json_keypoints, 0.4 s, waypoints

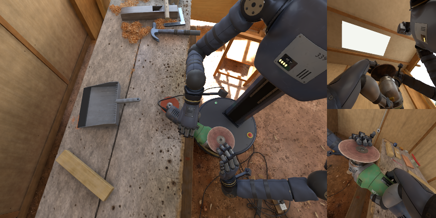R 455 -84 134, -2 21 -98, 85 52 9, 40, tips 28 20 123, 18 79 125, 3 71 126, -13 68 122, -28 87 110. L 433 39 174, -19 -96 21, -5 -20 -98, 86, tips 13 12 122, 21 -90 125, 3 -88 125, -14 -89 122, -36 -121 89. Camera 659 -17 793, -23 -31 -92, -77 63 -1
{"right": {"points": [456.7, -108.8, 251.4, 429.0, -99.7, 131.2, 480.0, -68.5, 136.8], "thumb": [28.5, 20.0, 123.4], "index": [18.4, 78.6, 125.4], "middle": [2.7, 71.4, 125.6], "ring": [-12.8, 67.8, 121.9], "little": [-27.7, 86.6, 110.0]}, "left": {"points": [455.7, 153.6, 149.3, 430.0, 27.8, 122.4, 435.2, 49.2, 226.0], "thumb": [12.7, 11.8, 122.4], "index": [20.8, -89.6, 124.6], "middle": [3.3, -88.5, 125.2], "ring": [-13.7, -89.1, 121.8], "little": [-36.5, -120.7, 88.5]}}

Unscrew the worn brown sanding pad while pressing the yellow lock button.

{"right": {"points": [448.7, -109.2, 258.0, 428.2, -94.5, 138.6, 467.2, -72.6, 143.0], "thumb": [23.6, 73.9, 95.4], "index": [20.1, 42.0, 113.5], "middle": [4.4, 54.0, 118.6], "ring": [-11.8, 63.8, 120.8], "little": [-27.6, 86.7, 110.2]}, "left": {"points": [401.6, 152.3, 149.4, 425.9, 27.8, 130.2, 422.8, 46.6, 218.8], "thumb": [3.3, -14.0, 123.6], "index": [21.1, -85.2, 125.3], "middle": [3.8, -73.3, 123.2], "ring": [-12.2, -73.5, 120.6], "little": [-36.6, -120.8, 88.4]}}
